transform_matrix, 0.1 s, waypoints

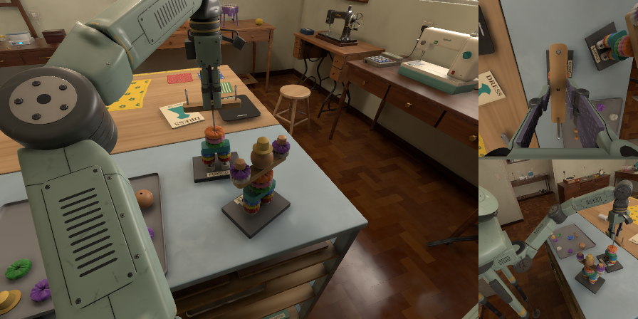R 743 -238 1087, 0 0 -100, -96 29 0, 28. Base. Camera 231 -41 1338, 67 -37 -64, -48 -88 0
matrix: -0.290 -0.957 0.001 0.743 -0.957 0.290 -0.002 -0.238 0.002 -0.002 -1.000 1.087; gripper: 0.028
base: 0.000 0.000 0.000

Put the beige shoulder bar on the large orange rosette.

matrix: -0.279 -0.960 -0.001 0.743 -0.960 0.279 -0.001 -0.238 0.001 0.000 -1.000 1.054; gripper: 0.019
